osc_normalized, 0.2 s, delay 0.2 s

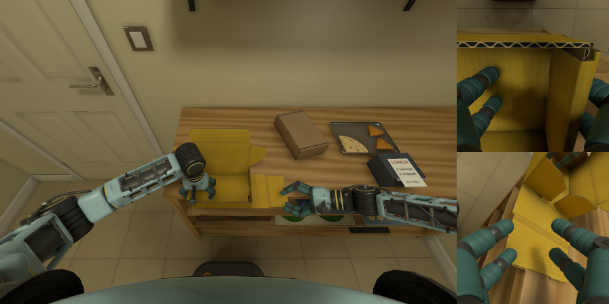R 352 -203 904, 20 85 -49, 77 17 62, 37, tips 18 -27 131, 19 27 131, -19 26 131, -19 -27 131. L 390 107 878, 0 3 -100, 0 100 3, 69, tips 18 43 131, 19 -42 131, -19 -43 131, -19 43 131. Base. Head 0 54. Camera 123 -1 1501, 58 0 -81, 0 -100 0

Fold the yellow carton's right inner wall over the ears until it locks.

[-0.056, -0.069, -0.033, -0.001, -0.224, 0.066, 0.38, 0.000, 0.000, 0.000, 0.000, 0.013, 0.009, 0.000, 0.022, 0.008, 0.000, -0.021, 0.008, 0.000, 0.000, 0.000, 0.000, 0.000, 0.000, -0.25, 0.000, 0.000, 0.000, 0.000, 0.000, 0.000, 0.000, 0.000, 0.000, 0.000, 0.000, 0.000, 0.000, 0.000, 0.000, 0.000, 0.000]
